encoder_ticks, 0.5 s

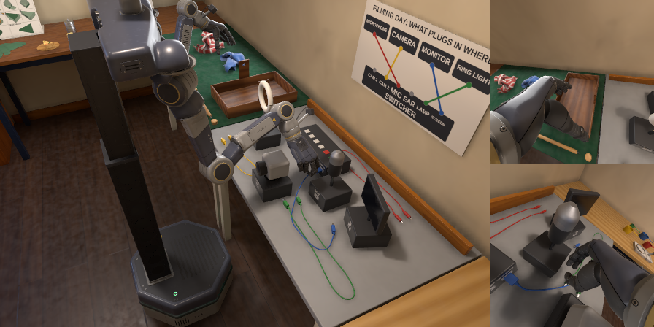R joints 37 23 -49 89 -21 -97 90, 495 -317 139, 15 1 -99, 15 -99 1, 13, tips 16 34 122, 23 62 124, 6 63 124, -10 40 64, -22 39 58. L joints 34 31 0 124 21 -112 25, 440 331 361, 24 -35 -91, -82 -57 0, 96, tips 15 12 123, 21 -106 124, 4 -106 125, -13 -107 122, -28 -104 102. Torso joints 732. Base. Camera -93 -1088 1011, 30 68 -67, 91 -41 -1
2474,2304,1490,3066,1808,945,3076,13,16,34,122,23,62,124,6,63,124,-10,40,64,-22,39,58,2435,2396,2046,3453,2286,769,2331,96,15,12,123,21,-106,124,4,-106,125,-13,-107,122,-28,-104,102,732,0,0,2048

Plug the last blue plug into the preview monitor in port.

2749,2266,1515,3042,1964,1252,2660,23,15,28,124,23,66,125,6,66,125,-10,40,66,-21,39,60,2435,2396,2046,3453,2285,769,2331,96,15,12,123,21,-106,124,4,-106,125,-13,-107,122,-28,-104,102,732,0,0,2048
